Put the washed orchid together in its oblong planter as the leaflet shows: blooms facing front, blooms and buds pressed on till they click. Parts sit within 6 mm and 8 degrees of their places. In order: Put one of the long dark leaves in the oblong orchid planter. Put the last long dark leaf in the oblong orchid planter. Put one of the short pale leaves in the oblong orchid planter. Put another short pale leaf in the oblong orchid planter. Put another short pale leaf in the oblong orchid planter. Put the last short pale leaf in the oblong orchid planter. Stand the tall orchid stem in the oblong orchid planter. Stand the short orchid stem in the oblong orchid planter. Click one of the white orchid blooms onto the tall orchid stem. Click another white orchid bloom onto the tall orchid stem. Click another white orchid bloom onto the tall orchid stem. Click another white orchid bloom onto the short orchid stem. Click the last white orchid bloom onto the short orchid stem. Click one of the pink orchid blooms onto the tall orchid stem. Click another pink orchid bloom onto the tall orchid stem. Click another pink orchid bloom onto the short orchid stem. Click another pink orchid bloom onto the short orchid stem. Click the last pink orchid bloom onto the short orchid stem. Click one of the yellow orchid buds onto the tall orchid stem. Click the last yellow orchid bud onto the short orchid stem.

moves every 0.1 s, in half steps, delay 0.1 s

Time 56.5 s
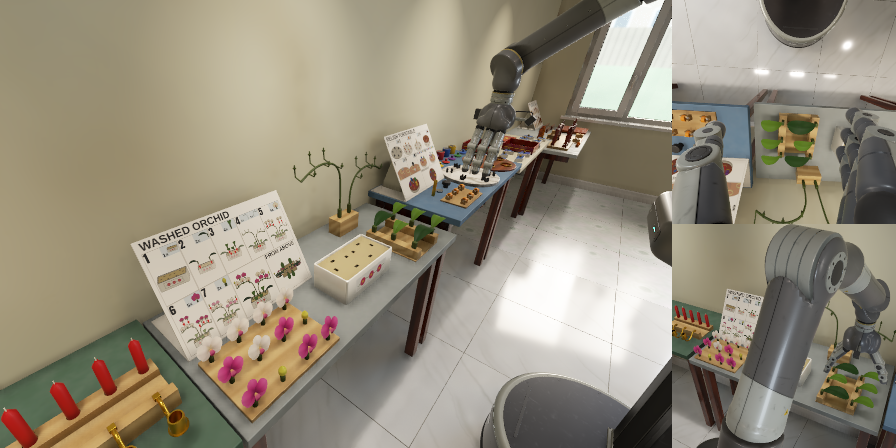C529 R619575496500600500437500423152t500408676i530590678m500590678r470590678e675456431

hold
Ri500503499r500503499
Ri500513494r500513494
Ri500520490r500520490
Ri500528483r500528483
Ri500522485r500522485
Ri500512491r500512491
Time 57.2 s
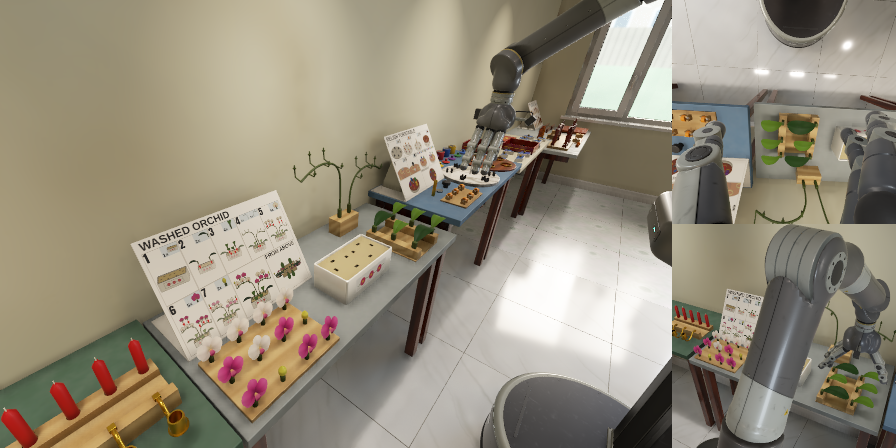C529 R619575496500600500437500423152t500407676i530615665m500590678r470615665e675456431

Ri500506495r500506495
Ri500503497r500503497
Rt500501500m500499500
R500484500t500509500m500491500
R500462500t500512500m500488500
R500462500t500511499m500489499
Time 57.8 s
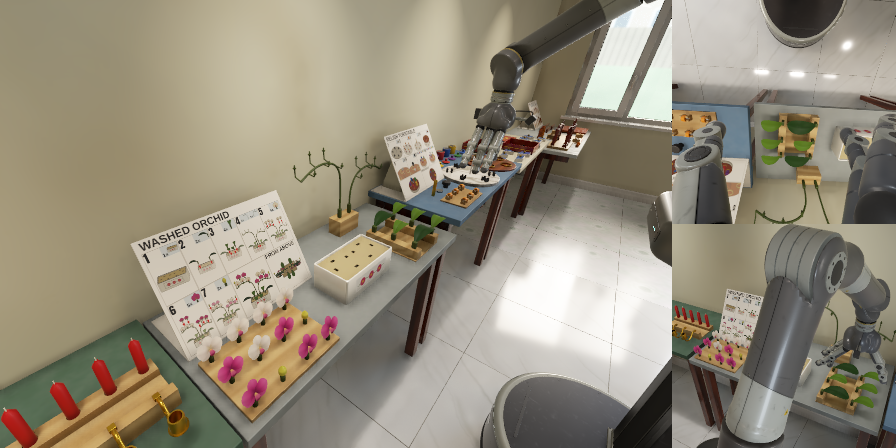C529 R619573496500600500437500423152t500410676i530621660m500587679r470621660e675455431

R502482499t500509499m500490499
R500498500t500507500m500489500
Rt500507500m500488500
Rt500507500m500488500
Rt500507500m500488500
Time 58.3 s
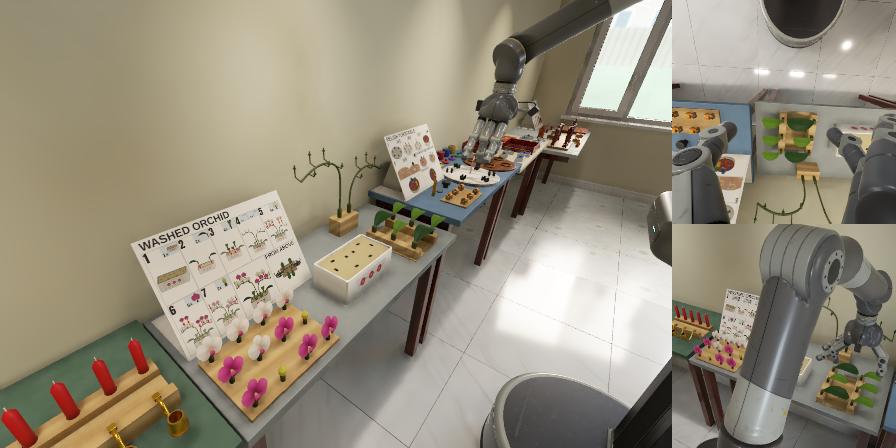C529 R619568496500600500437500423120t500425676i530621660m500568678r470621660e677454429

Rt500508500m500488500 B500500503
Rt500508499m500488500 B500500511
Rt500509500m500488500 B500500522
Rt500509500m500488500 B500500533
R499500498t500510500m500488500 B500500542
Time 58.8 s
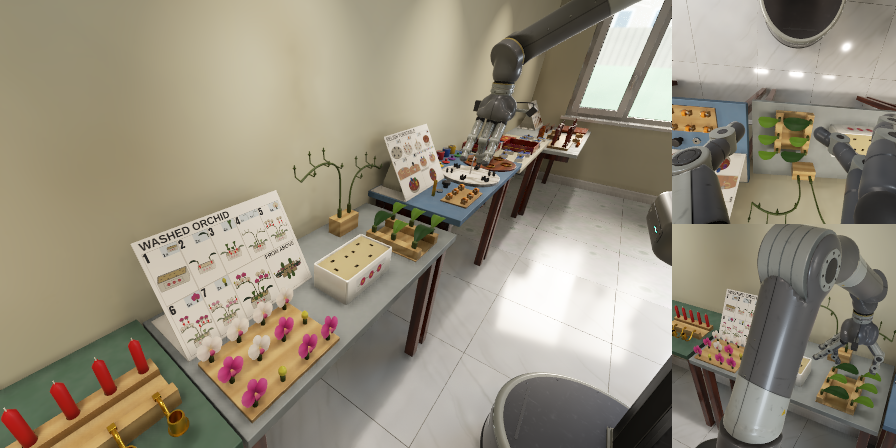C529 R616568493500600500439500420091t500435676i530621660m500550678r470621660e675454428

R499500498t500510500m500488500 B500500551
Rt500510500m500488500 B500500558
R499498498t500509500m500488500 B500500565
Rt500511500m500495500 B500500570
R499500498t500512500m500496500 B500500574
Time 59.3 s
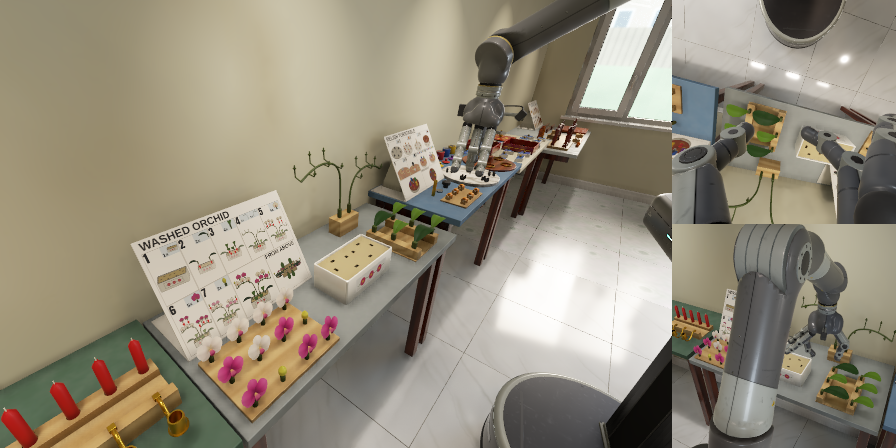C529 R596568470500600500457500410060t500449676i530621660m500532678r470621660e668454419

Rt500512500m500498500 B500500577
Rt500512500 B500500578
B500500578
Rt500509498i500502498m500486496r500502498 B500500576
Rt500505500i500504497m500499500r500504497 B500500574
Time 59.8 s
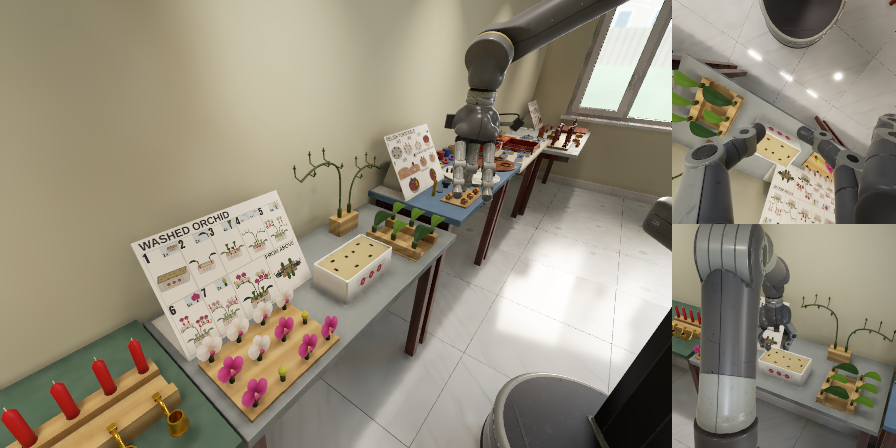C529 R577568432500600500485500401040t500464676i530621660m500528678r470621660e660454403

Rt500507498i500503497m500492498r500503497 B500500569
Rt500502501i500504496m500507502r500504496 B500500563
Ri500502498r500502498 B500500557
B500500549
R499500502 B500500540
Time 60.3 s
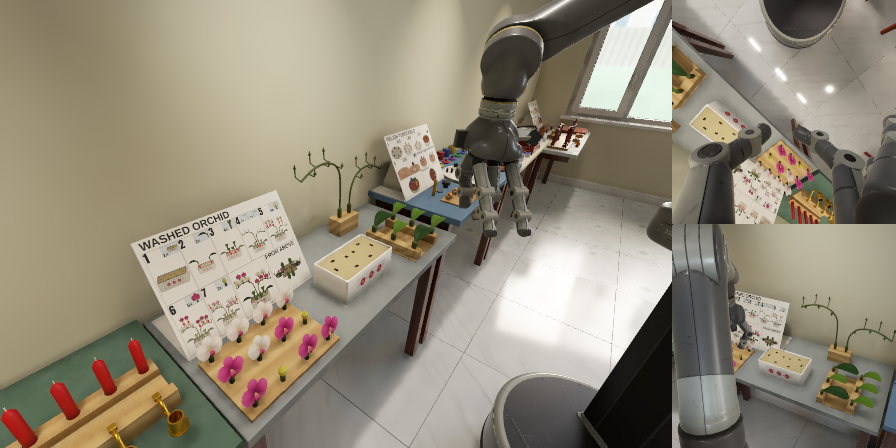C529 R570568395500600500511500401031t500470676i530624657m500525678r470624657e658454389

B500500530
B500500521
R499500502 B500500511
R500500504 B502500503
B509500499
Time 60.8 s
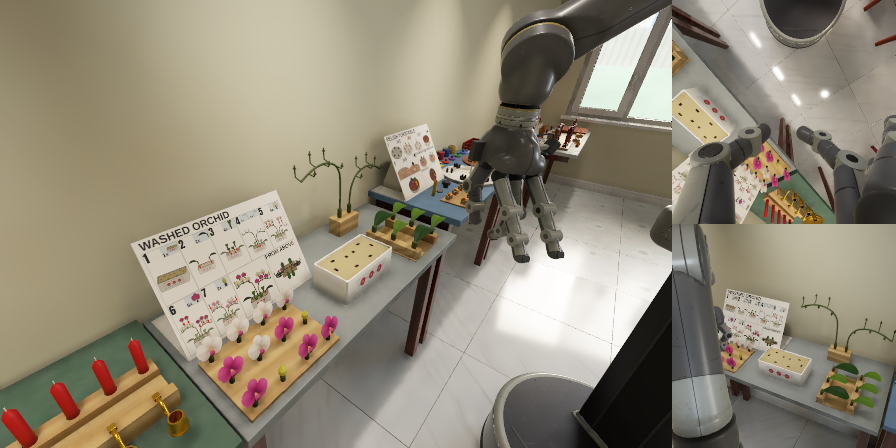C529 R570568380500600500521500402034t500470676i530625657m500527678r470625657e658454383

B518500499
B527500499
B535500500
R498500499 B543500500
B549500500
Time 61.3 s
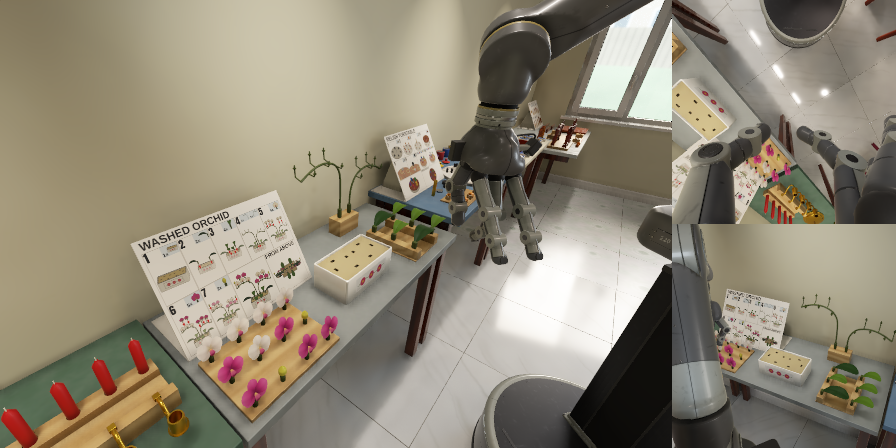C529 R559568378500600500521500402034t500470676i530625657m500527678r470625657e646454381

B555500500
B560500500
B564500500
B567500500
B568500500
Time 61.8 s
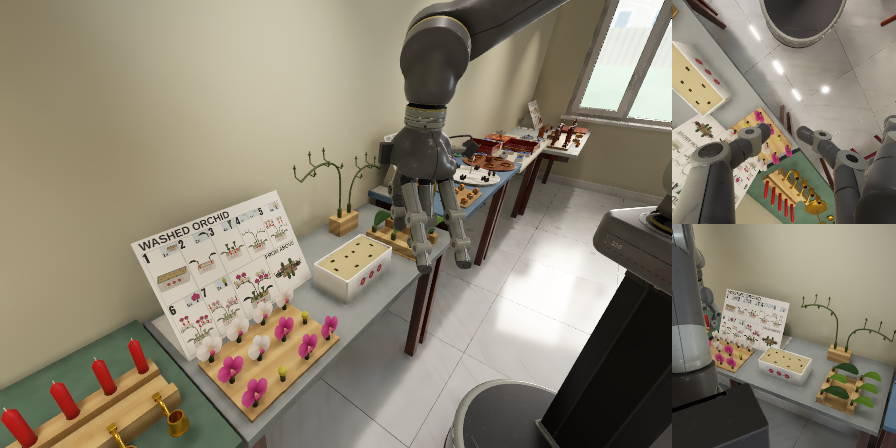C529 R528568371500600500521500402034t500470676i530625657m500527678r470625657e616454374

B568500499
B567500500
B565500500
B562500500
B557500500
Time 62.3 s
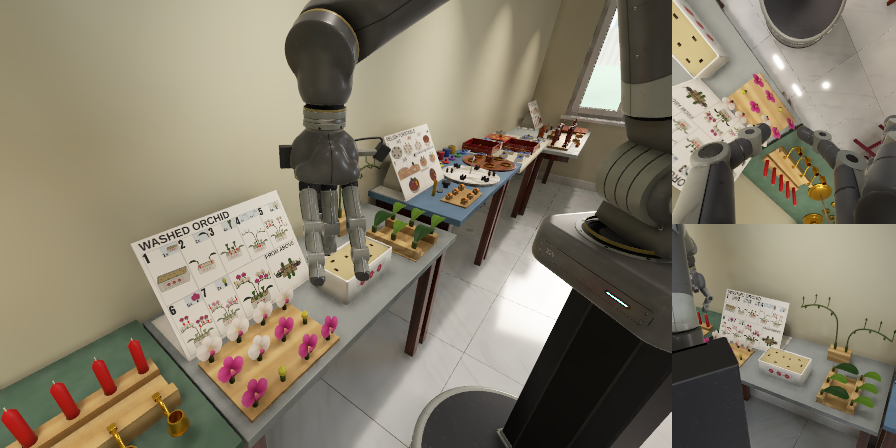C529 R491568363500600500521500402034t500470676i530625657m500527678r470625657e579454366

B552500500
B545500500
B538500500
B530500500
B521500500
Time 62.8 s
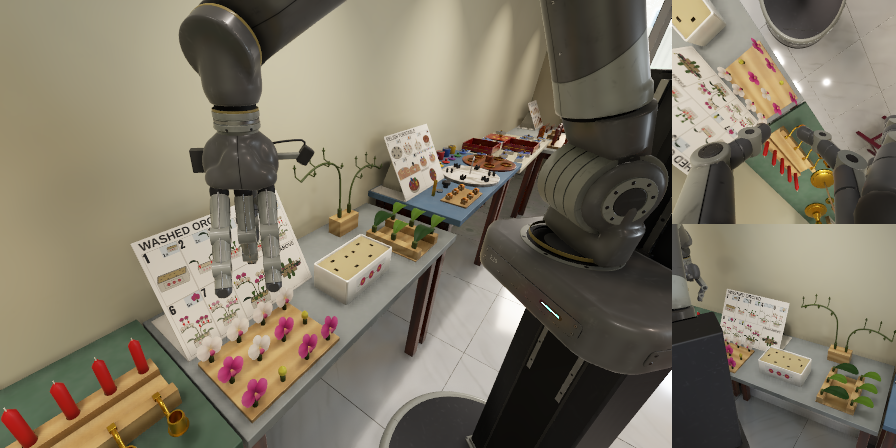C529 R464569357500600500521500402034t500470676i530625657m500527678r470625657e552454360

B512500500
B505500499
B500500493
B499500484
B500500473
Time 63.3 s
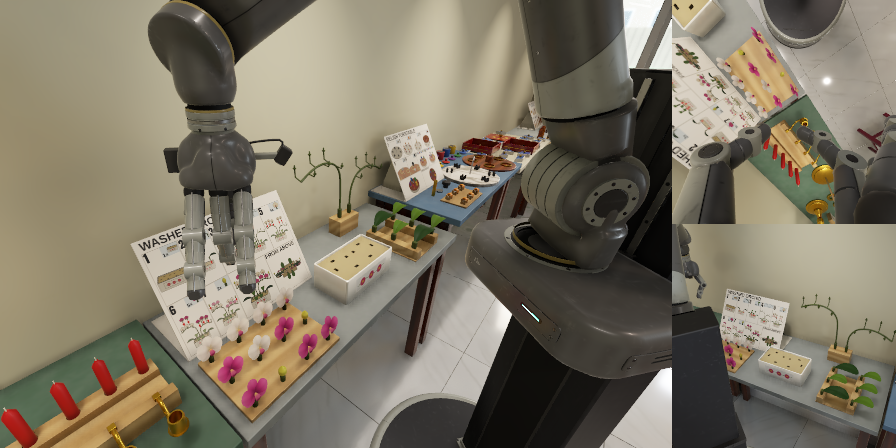C529 R458568357500600500520500402034t500470676i530625657m500527678r470625657e546454359

R499500502 B500500463
B500500455
R501500503 B500500447
B500500440
R500500502 B500500434
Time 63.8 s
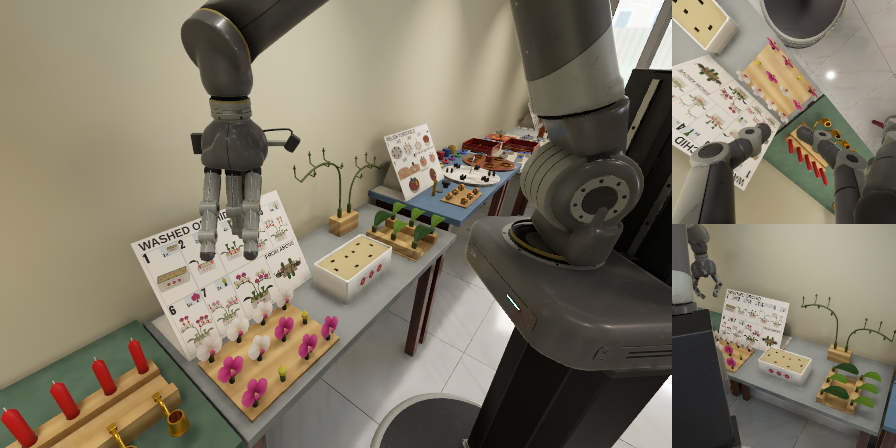C529 R459568379500600500505500400034t500470676i530625657m500527678r470625657e547454368

B500500429
B500500425
B500500422
R500500502 B500500422
B500500423
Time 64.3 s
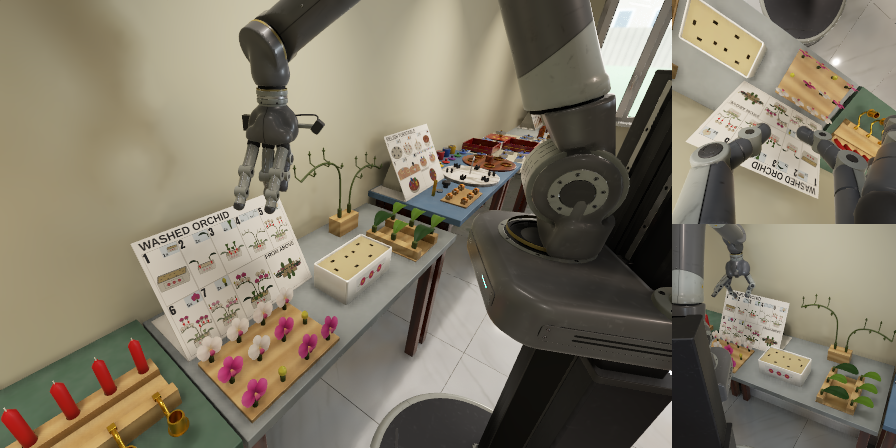C529 R470568419500600500478500403034t500470676i530625657m500527678r470625657e550454384

B500500423
B500500426
B500500431
B500500436
R499500498 B500500443
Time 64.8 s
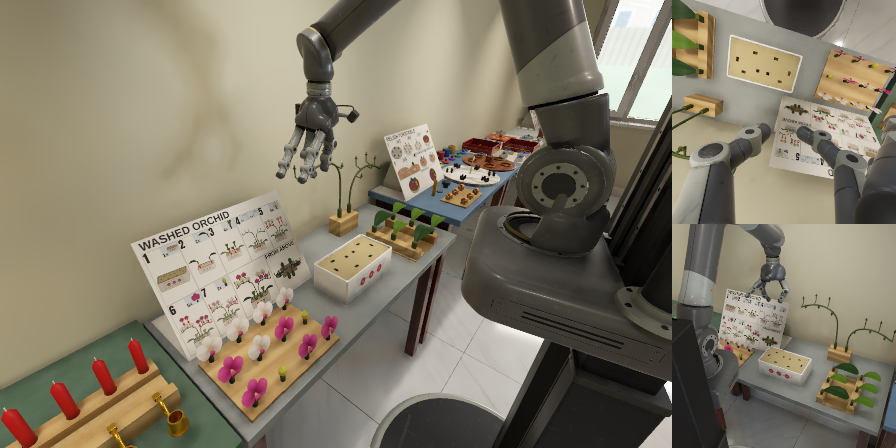C529 R491568455500600500451500413034t500470676i530625657m500527678r470625657e559454398

B500500451
B500500459
R499500498 B500500468
B500500478
R499498498 B500500488
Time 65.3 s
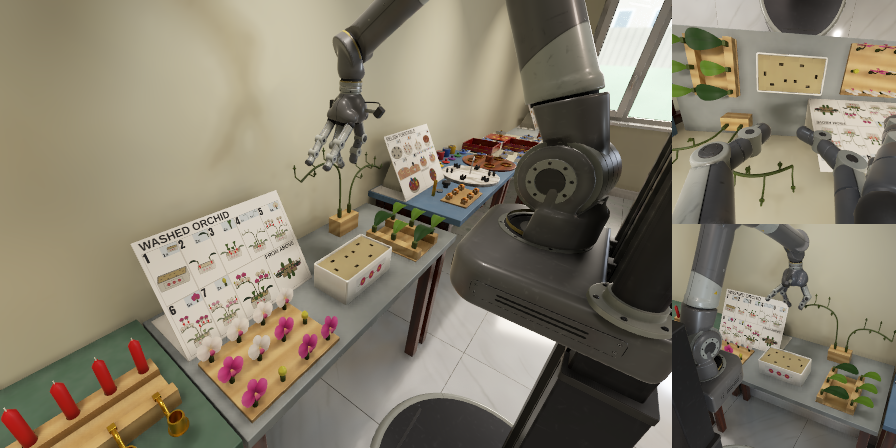C529 R509568473500600500436500423034t500470676i530625657m500527678r470625657e566454405

R498498497
hold
hold
hold
hold
